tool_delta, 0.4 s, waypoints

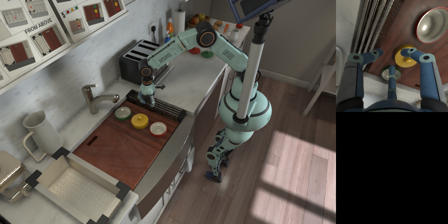R -127 950 982, 0 100 0, -49 0 -87, 46, tips 0 -31 147, 27 15 146, -27 16 147. Base. Camera 1299, -1 73 69, 100 1 0

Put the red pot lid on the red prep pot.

R513350494501501500499t500500500i500500500m500500500 B500500500
